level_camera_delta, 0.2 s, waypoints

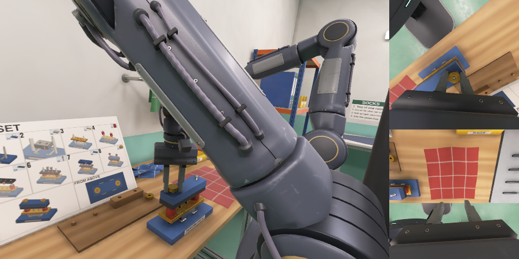R 172 165 806, 0 100 0, 53 1 85, 50. L -35 272 510, 0 100 0, -98 0 -21, 27. Base. Camera 406, 2 20 98, 100 -9 0

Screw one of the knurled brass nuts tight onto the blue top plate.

R500500500 L501500500500500500515 B500500500
